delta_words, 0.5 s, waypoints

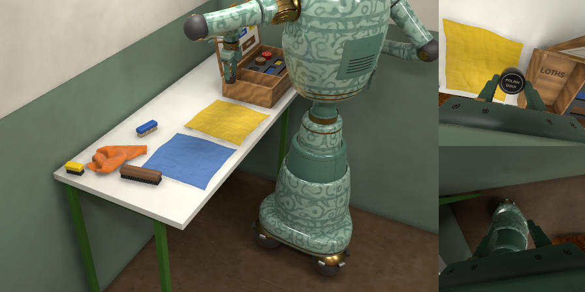R 660 1043 2002, 0 100 0, 92 0 -39, 64. L 45 913 1855, -1 100 1, 47 0 88, 53. Base. Camera 1075, 0 57 82, 100 0 0

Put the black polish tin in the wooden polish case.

R right 0 L right 95 down 8 away 182 tipaway 0 close 10
